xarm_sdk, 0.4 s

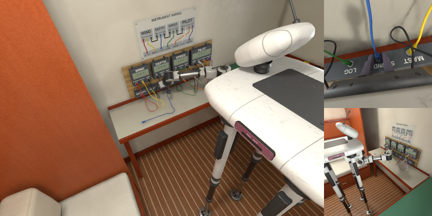R 876 115 872, 61 0 -79, -1 100 0, 25. Base. Camera -185 524 1705, 69 -24 -68, -42 -90 -11
arm.set_servo_cartesian([876.1, 115.4, 872.0, -179.8, 37.8, -179.5])
arm.set_gripper_position(195)
base.move(0.0, 0.0, 0.0)

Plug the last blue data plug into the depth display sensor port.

arm.set_servo_cartesian([857.9, 115.5, 888.2, -179.8, 37.8, -179.5])
base.move(-0.2, 0.0, 0.0)
